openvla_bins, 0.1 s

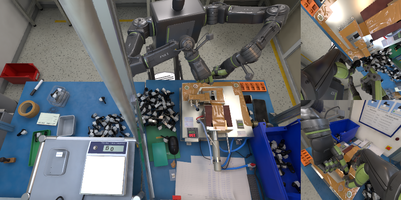R 287 -117 864, 42 26 87, 36 83 -42, 41, tips 15 9 117, 15 85 118, 6 44 75, -10 40 66, -22 40 59. L 299 -122 886, -90 20 39, -43 -27 -86, 0, tips 15 -38 124, 16 -56 126, 6 -44 68, -10 -42 60, -21 -40 55. Base. Camera 1014, -3 -41 -91

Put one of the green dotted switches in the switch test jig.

131 130 132 130 125 127 108 128 128 128 128 128 128 128 128 128 128 128 128 128 128 128 128 128 128 128 128 128 0 128 128 128 128 128 128 128 128 128 128 128 128 128 128 128 128 128 128
